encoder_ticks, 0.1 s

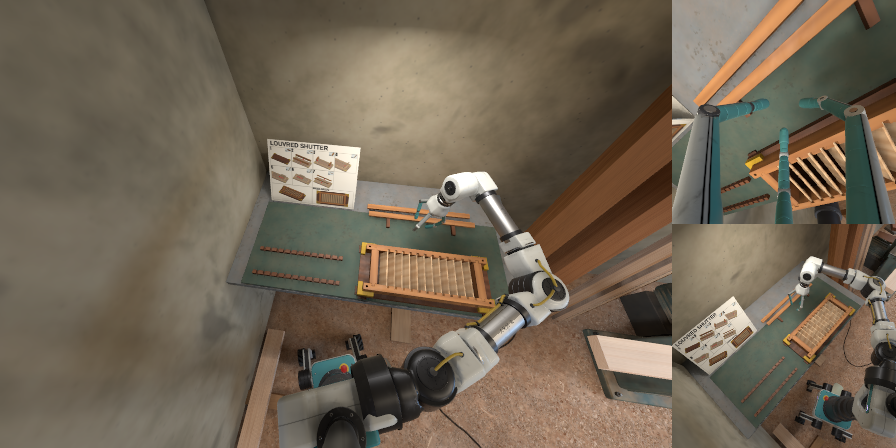R joints 82 77 -70 83 -89 89 3, 546 -480 112, 12 11 -99, -99 -3 -12, 52, tips 0 -32 200, 29 16 200, -28 16 200. Torso joints 289. Base. Camera 116 -26 998, 49 -10 -86, -21 -98 -1
2975,2925,1250,2994,1038,3058,2087,52,0,-32,200,29,16,200,-28,16,200,289,0,0,2048

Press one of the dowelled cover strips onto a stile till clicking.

3019,2816,1229,2810,952,3127,2204,52,0,-32,200,29,17,200,-28,16,200,289,0,0,2048
